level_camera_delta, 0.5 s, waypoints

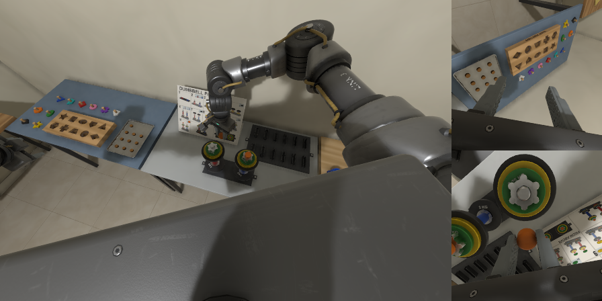R -19 579 392, 0 100 0, -80 0 60, 28. L -706 471 261, -44 71 56, -57 -70 44, 61. Base. Head -14 62. Camera 860, 0 88 47, 100 0 0

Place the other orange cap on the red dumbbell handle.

R460504461500461500472 L500500500500500500500 B500500500
